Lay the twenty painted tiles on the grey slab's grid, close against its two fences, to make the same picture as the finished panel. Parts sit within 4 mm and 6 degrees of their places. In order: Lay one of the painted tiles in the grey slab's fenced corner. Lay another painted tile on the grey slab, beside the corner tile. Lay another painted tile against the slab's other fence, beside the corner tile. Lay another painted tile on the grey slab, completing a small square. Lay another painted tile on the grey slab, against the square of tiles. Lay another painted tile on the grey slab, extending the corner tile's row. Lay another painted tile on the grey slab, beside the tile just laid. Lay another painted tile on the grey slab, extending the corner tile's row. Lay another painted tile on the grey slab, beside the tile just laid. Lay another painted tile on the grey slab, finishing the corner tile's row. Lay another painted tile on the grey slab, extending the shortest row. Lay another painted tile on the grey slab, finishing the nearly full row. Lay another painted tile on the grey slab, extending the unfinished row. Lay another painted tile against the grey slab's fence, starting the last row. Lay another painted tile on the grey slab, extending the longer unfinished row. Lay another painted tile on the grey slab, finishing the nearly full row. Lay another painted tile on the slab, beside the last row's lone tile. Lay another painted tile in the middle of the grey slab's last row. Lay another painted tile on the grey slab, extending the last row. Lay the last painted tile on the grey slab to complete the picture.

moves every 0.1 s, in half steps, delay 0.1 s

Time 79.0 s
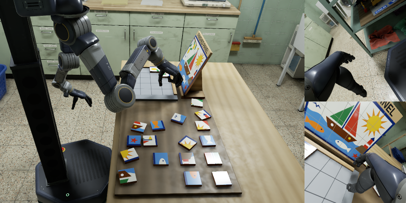C536 R533666499500600501600500502064t515508624i524586625m506586626r490540566l479539560e475638428 L394765580500600500407500463096t515512623i521394624m504394625r487393622l472396602e400657537

R597500438498516499500e522476489
R604502467500516500500e543472511
R594510493500514500500e549474527
R572516508499512497500e543480533
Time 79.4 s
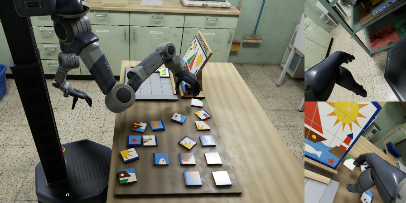C536 R557667487499600500599501489064t515508624i524586625m506586626r490540566l479539560e483633429 L394765580500600500407500463096t515512623i521394624m504394625r487393622l472396602e400657537

R547518511499510497500
R527518509
R509510504501502498500
hold
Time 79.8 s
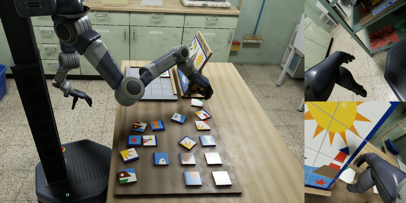C536 R564671489500600500599500485064t515508624i524586625m506586626r490540566l479539560e486631433 L394765580500600500407500463096t515512623i521394624m504394625r487393622l472396602e400657537

R497500501
hold
R497502501
R497512501500502500500
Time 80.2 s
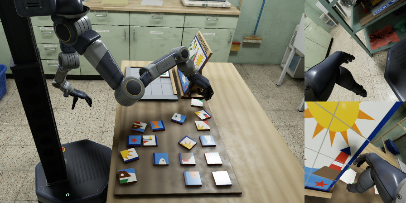C536 R564671489500600500599500485064t515508624i524586625m506586626r490540566l479539560e486632433 L394765580500600500407500463096t515512623i521394624m504394625r487393622l472396602e400657537

R497526501
R497530501
R497528501t500504500i500496500m500496500
R497520501i500495500m500495500
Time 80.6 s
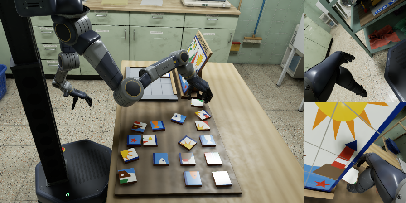C536 R564677489500600500599500484063t515508624i524586625m506586626r490540566l479539560e485634434 L394765580500600500407500463096t515512623i521394624m504394625r487393622l472396602e400657537

R499510502t500505500i500495500m500495500
Rt500504500i500495500m500495500
R498500499t500504500i500495500m500495500
Rt500499500i500495500m500495500
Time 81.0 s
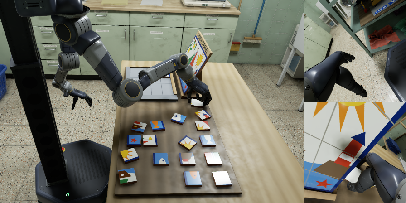C536 R564679489500600500599500484053t515512625i524580625m506580626r490540566l479539560e484635435 L394765580500600500407500463096t515512623i521394624m504394625r487393622l472396602e400657537

Rt500503500i500499500m500499500
Rt501508499i499498500m500498499r500500498l500500498
Rt501514499i499497500m500497499r500500497
Rm500496499l501500497
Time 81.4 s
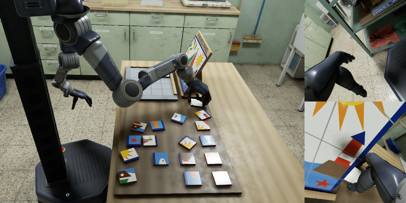C536 R564679489500600500599500484052t515512624i524579626m506579626r490540565l479539559e484635435 L394765580500600500407500463096t515512623i521394624m504394625r487393622l472396602e400657537

Rt500513499i500493499m500493499r500500497
R497498501r500500497l501500498
Rr500500497l500500498
Rr500500497l500500498
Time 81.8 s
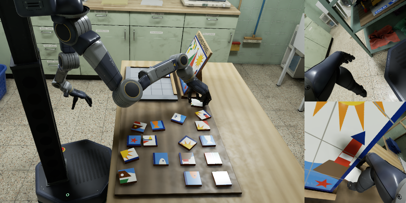C536 R564679489500600500599500484050t515513624i524579625m507579626r490540562l479539556e484635435 L394765580500600500407500463096t515512623i521394624m504394625r487393622l472396602e400657537

R497498501
Rr500500497l500501498
hold
R496486500500498500500
R492464499500494500500r500501498l500501498
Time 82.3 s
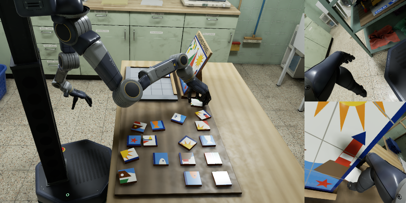C536 R564677489500600500599500485050t515513625i524578625m507579626r491540558l479540553e484634434 L394765580500600500407500463096t515512623i521394624m504394625r487393622l472396602e400657537

R483446495498482499500e499484471
R464438492498464499500e487482453
R448450489500446500500r499502499l500501499e468490441
R432472491502430501500e451498436
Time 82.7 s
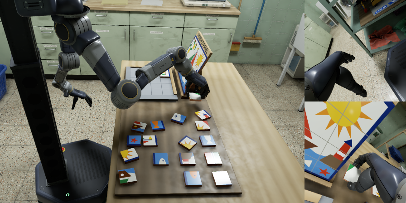C536 R557667488500600500600500510050t515513625i524578625m507579626r490541556l478541551e481632425 L394765580500600500407500463096t515512623i521394624m504394625r487393622l472396602e400657537

R425488499500420500500e446498441
R421496508500416500500e454492449
R423500520499414502500
R424500532501414503500
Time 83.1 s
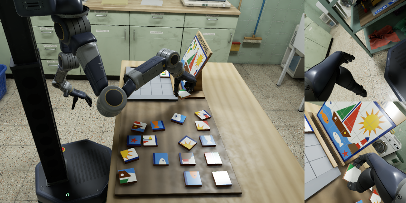C536 R541666489500600499575500566050t515513625i524578625m507579626r490542556l478542551e471630414 L394765580500600500407500463096t515512623i521394624m504394625r487393622l472396602e400657537

R430498545502414501500
R436498556502414501500
R444500563500414500500
R450500568500412500500e562476539
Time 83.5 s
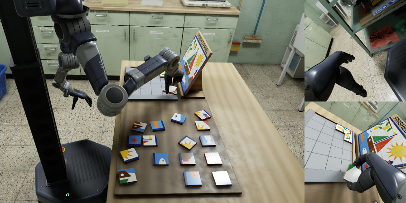C536 R527666500501600500521500598050t515513625i524578625m507579626r490542556l478542551e476627415 L394765580500600500407500463096t515512623i521394624m504394625r487393622l472396602e400657537

R455498572499412502500t502512498r500501500e573474554
R458498576499414502500e574476572
R462498577500414500500e573476586
R466498577501414498500e571472601
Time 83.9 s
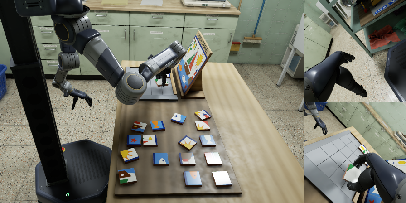C536 R518666516500600499457501590050t516513624i524578625m507578626r490543556l478542551e492621430 L394765580500600500407500463096t515512623i521394624m504394625r487393622l472396602e400657537

R468498578502414501500e563468615
R470498578502414501500e553464628
R472500579501414498500
R473500575501418498500
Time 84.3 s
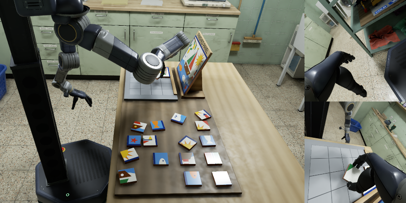C536 R512666533500600500411500545050t516513624i524578625m507578626r490543556l478542551e504614457 L394765580500600500407500463096t515512623i521394624m504394625r487393622l472396602e400657537

R476502568500428500500
R480508554500440500500
R485512537501456498500t500513499
R491512522501474498500
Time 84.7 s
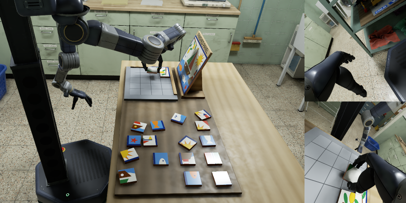C536 R508668546500600500400500501050t516513624i524578625m507578626r490543556l478542551e503609481 L394765580500600500407500463096t515512623i521394624m504394625r487393622l472396602e400657537

R494510510501486498500
hold
hold
hold
hold
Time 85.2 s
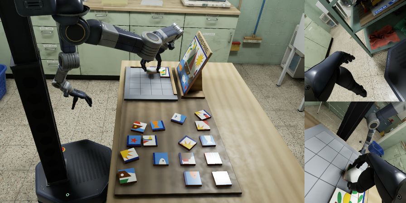C536 R508669547501600500400501495050t515513624i524578625m507578626r490543556l478542551e502609485 L394765580500600500407500463096t515512623i521394624m504394625r487393622l472396602e400657537

R500512496500500500500
R499526491e500504504
R498528495
R499520497500500500500t500510500i500496500m500495499
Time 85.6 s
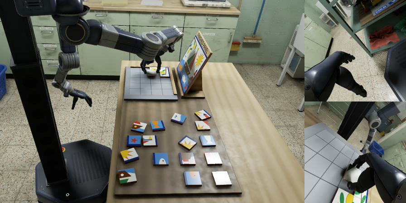C536 R508674546500600500400500495050t515513624i524578625m507578626r490543556l478542551e501610485 L394765580500600500407500463096t515512623i521394624m504394625r487393622l472396602e400657537

R499514502t500503500i500499500m500498500
R498508504t500499500i500501500m500501500
R497500503500500496500t500498500i500502500m500502500
R496494498500500489500t500497500i500503500m500504500
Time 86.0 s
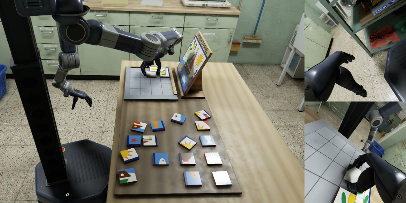C536 R508676547502600500400502495054t515511625i524580625m507580626r490543556l478542551e501611486 L394765580500600500407500463096t515512623i521394624m504394625r487393622l472396602e400657537

R495492496501500483500t500496500i500505500m500505500
R496492494501500477500i500506500m500506500r500498503l500498504
R505492493502500479500r500497504l500499503
R516492498502500484500r500499505l501498506
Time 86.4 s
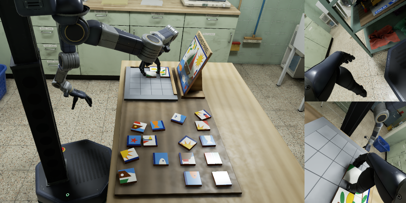C536 R508674546516599501401516495063t515507625i524586626m507586626r490541559l478541553e503610480 L394765580500600500407500463096t515512623i521394624m504394625r487393622l472396602e400657537

R523496503r500499503l500500503
R522498505l500500503
R520500504r500500502l500500502
R516500502t500501500r500500502
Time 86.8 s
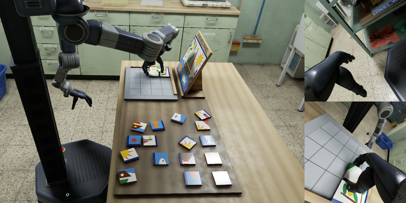C536 R513674547519598501402519495065t515507624i524587626m507587626r490540562l478540557e503609482 L394765580500600500407500463096t515512623i521394624m504394625r487393622l472396602e400657537

Rr500500502
R500498500501500498500r500500502l501500501
Ri499499500m499499499r500500502
Ri499498500m499498499r500500502l500499501
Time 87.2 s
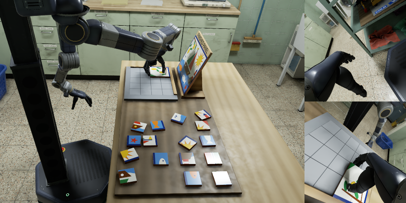C536 R515674547520598501402520495064t515508624i524587625m506587625r490540565l479540559e503608483 L394765580500600500407500463096t515512623i521394624m504394625r487393622l472396602e400657537

Rl500499501
hold
R496498498m500498500
R490496498i500498500
R490484494499502502500m500498500
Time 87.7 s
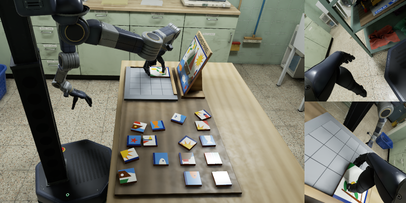C536 R514674547520598501402520495063t515508624i523586625m506586625r490540566l478539560e503609482 L394765580500600500407500463096t515512623i521394624m504394625r487393622l472396602e400657537

R496462488500502506500m501500500e509482489
R506456470500504511500i500501500m500501500
R517470444498508514500
R526486416499514517500
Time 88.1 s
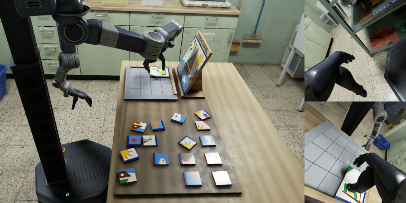C536 R515666541513599500401513498063t515508624i524586625m506586625r490540566l478539560e505606476 L394765580500600500407500463096t515512623i521394624m504394625r487393622l472396602e400657537

R532494390501516518500e507514410
R536498376500518515500e501510399
R538500371500520511500e495508401
R536500370501520509500e488506402
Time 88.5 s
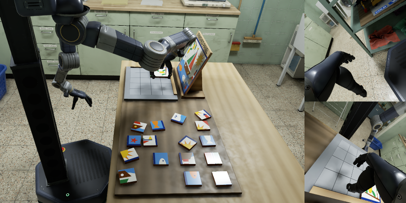C536 R523666515502600500401502512063t515508624i524586625m506586625r490540566l478539560e505609455 L394765580500600500407500463096t515512623i521394624m504394625r487393622l472396602e400657537

R536500370500520504500e482504406
R536498370500520500500e479500414
R536498370498520499500e476496423
R535500374498520499500e475494434
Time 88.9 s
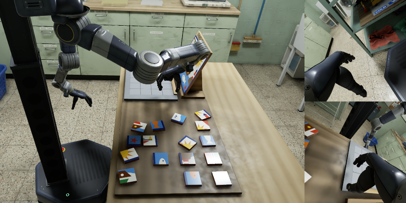C536 R531666487500600500404500527063t515508624i524586625m506586625r490540566l478539560e500609435 L394765580500600500407500463096t515512623i521394624m504394625r487393622l472396602e400657537

R532502379498518499500e479492446
R529506393498516499500e484492461
R523514412500514500500e488496476
R517520438500510500500
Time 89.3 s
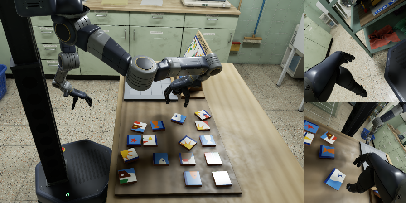C536 R538668462500600501408499540063t515508624i524586625m506586625r490540566l478539560e496608426 L394765580500600500407500463096t515512623i521394624m504394625r487393622l472396602e400657537

R509520463498506499500
R503514482
R500506494
hold
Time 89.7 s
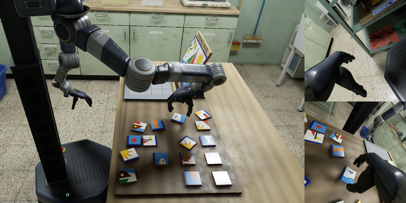C536 R539671458500600500409500542063t515508624i524586625m506586625r490540566l478539560e496609425 L394765580500600500407500463096t515512623i521394624m504394625r487393622l472396602e400657537

hold
hold
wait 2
R497498503
hold
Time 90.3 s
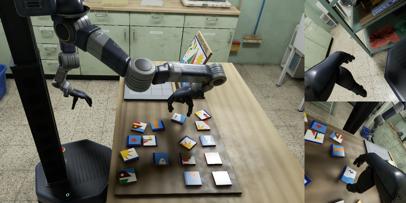C536 R539671458500600500409500541063t515508624i524586625m506586625r490540566l478539560e496609425 L394765580500600500407500463096t515512623i521394624m504394625r487393622l472396602e400657537

hold
hold
R497512501
R497526501
R497532501
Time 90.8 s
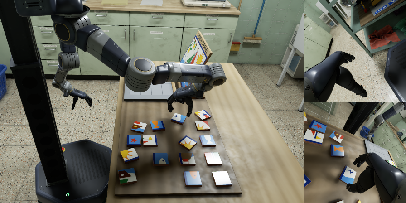C536 R539673458500600500409500541063t515508624i524586625m506586625r490540566l478539560e496610426 L394765580500600500407500463096t515512623i521394624m504394625r487393622l472396602e400657537

R498528499t500504500i500496500m500496500
R498520499t500505500i500495500m500495500
R497510501i500495500
R497504501t500504500i500495500m500495500
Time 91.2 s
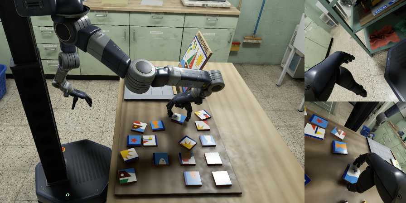C536 R539679458500600500409500541056t515511624i524582625m506582625r490540566l478539560e496612428 L394765580500600500407500463096t515512623i521394624m504394625r487393622l472396602e400657537

R497500501t500504500i500495500m500495500
Rt500499500i500495500
Rt500503500i500499500m501500500
Rt500509499i500498499m500499499r500500498l501500498
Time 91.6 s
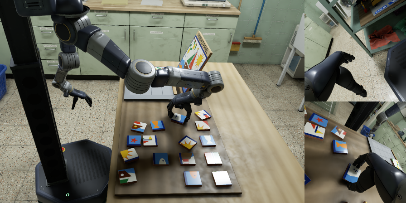C536 R539679458500600500409500541053t515511625i524578626m506579625r490540566l478539560e496612428 L394765580500600500407500463096t515512623i521394624m504394625r487393622l472396602e400657537

Rt500514498i500497499m500497499r500500497
R497494501l501500497
R493474506500502500500t501512499i499493500m500493499r500500497l501500497
R489452515500508500500t501511499r500500497e497484481
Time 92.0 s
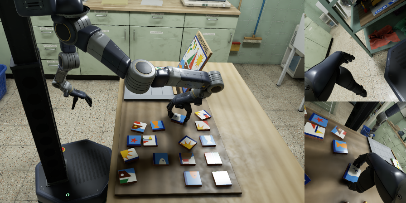C536 R539677458500600500409500542051t515514624i524580625m506580625r490540563l479539557e495612427 L394765580500600500407500463096t515512623i521394624m504394625r487393622l472396602e400657537

R478442537500518500500l500500498e490488472
R464442561500528500500r500500497l500500498e480504470
R452460584500540500500e472520473
R445480601500550500500r500501497l500501498e469534481
